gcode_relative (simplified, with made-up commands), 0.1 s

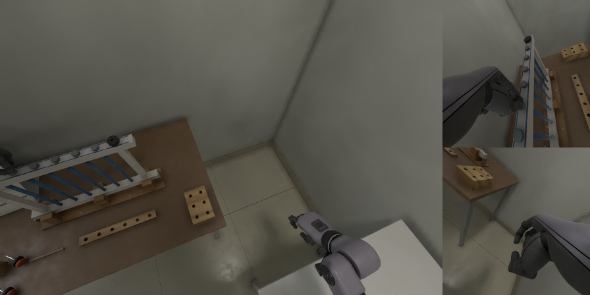R 288 -291 106, 0 0 -100, 94 35 0, 7, tips 16 31 108, 22 62 110, 5 44 74, -11 40 66, -27 38 59. L 502 548 369, 1 -1 -100, -70 71 -1, 0, tips 15 -41 125, 21 -52 126, 5 -50 125, -11 -40 66, -27 -38 60. Base. Head -6 60. Camera 226 -7 854, 50 -6 -87, -11 -99 0

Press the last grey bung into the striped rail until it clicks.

T2 G91 G1 X-1.0 Y0.6 Z-4.0
T2 M100 (thumb) 0.0 -4.6 -2.0
T2 M100 (index) -0.5 2.0 -1.0
T2 M100 (middle) 0.0 1.6 -1.1
T2 M100 (ring) 0.0 0.0 -1.0
T2 M100 (little) 0.0 0.0 -1.0
